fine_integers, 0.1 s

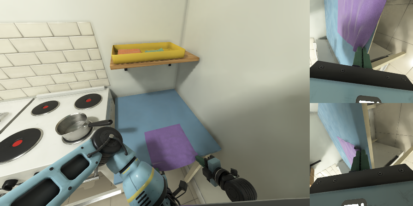R 372 -252 810, 77 28 -58, -56 -14 -82, 2. L 321 -22 812, 80 15 -58, -57 -13 -81, 2. Base. Head -3 40. Camera 149 -4 1407, 76 -4 -64, -5 -100 0
37240,-25165,81045,-18151,13503,-6420,171,32117,-2218,81191,-17885,14520,-7662,169,0,0,0,-482,7002

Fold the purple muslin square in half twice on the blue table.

37525,-25132,82192,-18190,13556,-6355,245,32424,-2187,82208,-18169,14678,-7443,178,-1,0,0,-475,6999
